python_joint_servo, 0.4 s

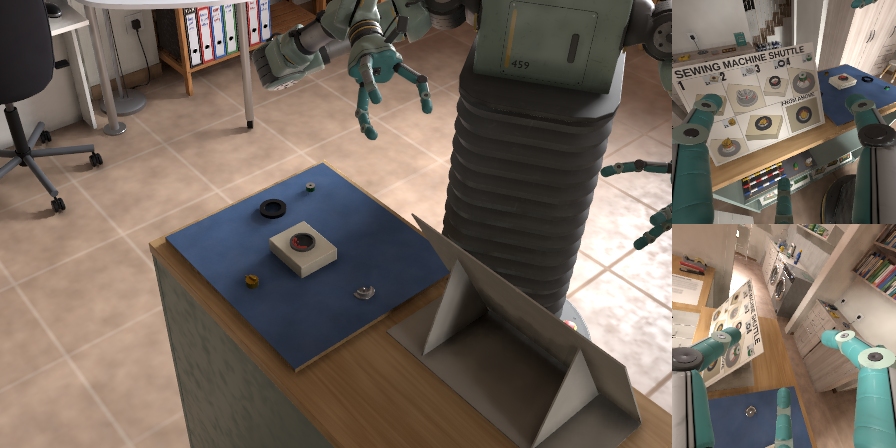R joints 47 58 -12 142 -140 87 -79, 477 -216 398, 80 49 -34, 51 -86 -6, 98, tips 0 -61 147, 48 27 147, -48 27 147. L joints 13 35 16 135 -125 97 -108, 431 205 260, 55 -75 -37, -63 -66 41, 142, tips 0 82 147, 71 -41 147, -71 -41 147. Torso joints 401. Base. Camera 1571 47 1114, -72 -24 -65, -31 95 0
right.servo_j([0.814, 1.011, -0.205, 2.475, -2.440, 1.511, -1.373])
right.gripper.move(0.098)
right.move_thumb(0.000, -0.061, 0.147)
right.move_index(0.048, 0.027, 0.147)
right.move_middle(-0.048, 0.027, 0.147)
left.servo_j([0.231, 0.615, 0.282, 2.356, -2.188, 1.691, -1.893])
left.gripper.move(0.142)
left.move_thumb(0.000, 0.082, 0.147)
left.move_index(0.071, -0.041, 0.147)
left.move_middle(-0.071, -0.041, 0.147)
torso.move(0.401)
base.move(0.000, 0.000, 0.000)

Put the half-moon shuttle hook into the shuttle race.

right.servo_j([1.074, 0.978, -0.514, 2.459, -2.636, 1.893, -1.194])
right.gripper.move(0.068)
right.move_thumb(0.000, -0.049, 0.147)
right.move_index(0.032, 0.018, 0.138)
right.move_middle(-0.032, 0.018, 0.138)
